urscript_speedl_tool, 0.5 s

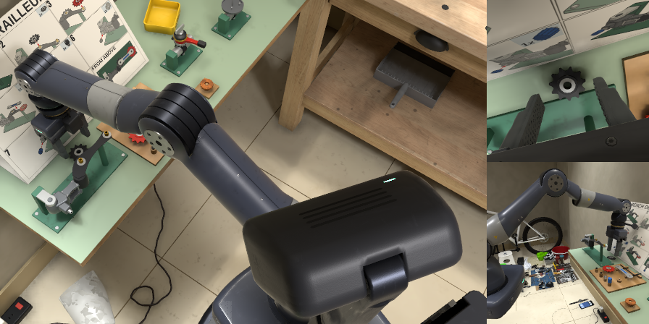R -307 1102 652, 10 99 -7, 56 0 83, 58. Base. Camera 1147, 5 87 49, 100 -6 0

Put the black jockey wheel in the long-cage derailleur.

speedl(in_tool([0.000, 0.000, 0.054, 0.00, 0.00, 0.00]), a=5)
rq_move(120)
set_base([0.000, 0.000, 0.000])
